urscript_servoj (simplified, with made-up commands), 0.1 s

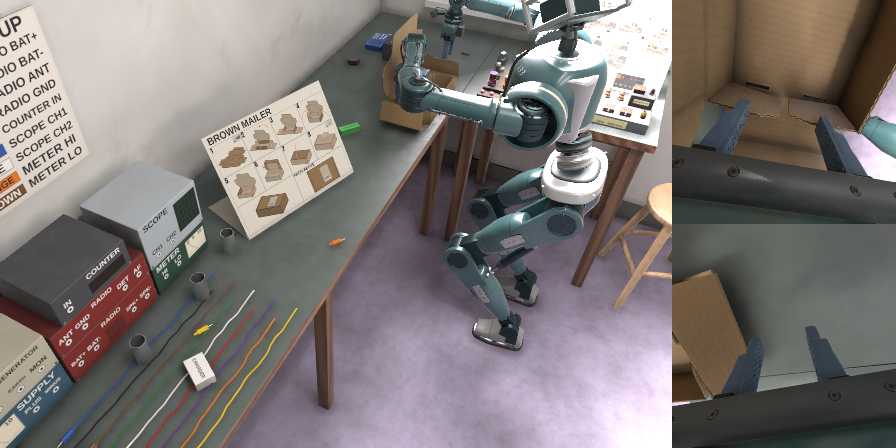R joints 74 67 -65 89 89 -97 20, 470 -407 83, 1 11 -99, 0 -99 -11, 46. L joints 91 9 -89 81 91 -91 -18, 472 -23 80, 1 -1 -100, -100 0 -1, 72. Torso joints 277. Base. Camera -77 1563 1083, 34 -64 -69, -89 -46 0
right: servoj([1.2838, 1.1762, -1.1343, 1.5461, 1.5546, -1.6944, 0.3484])
right: rq_move(148)
left: servoj([1.5969, 0.1544, -1.5575, 1.4076, 1.5893, -1.5825, -0.3145])
left: rq_move(88)
set_torso([0.277])
set_base([0.000, 0.000, 0.0000])

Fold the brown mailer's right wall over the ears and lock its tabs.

right: servoj([1.2378, 1.1599, -1.1123, 1.5672, 1.6289, -1.6353, 0.3855])
left: servoj([1.5832, 0.1521, -1.5661, 1.4006, 1.5849, -1.5726, -0.3201])
